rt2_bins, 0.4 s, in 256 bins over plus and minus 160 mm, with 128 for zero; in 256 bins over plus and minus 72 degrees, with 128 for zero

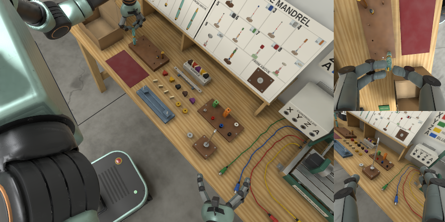R 408 -351 194, 75 55 -36, 66 -65 39, 126, tips 0 -75 146, 12 74 147, -12 74 147. L 506 426 137, 0 1 -100, -100 2 0, 10, tips 0 14 129, 12 -13 130, -12 -13 131. Base. Camera 170 -336 927, 27 35 -90, 84 -54 4

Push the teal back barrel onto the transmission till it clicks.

0 128 128 128 128 128 128 0 128 128 128 128 128 128 128 128 128 129 128 134 129 129 142 255 128 124 129 128 133 128 128 133 127 128 128 128
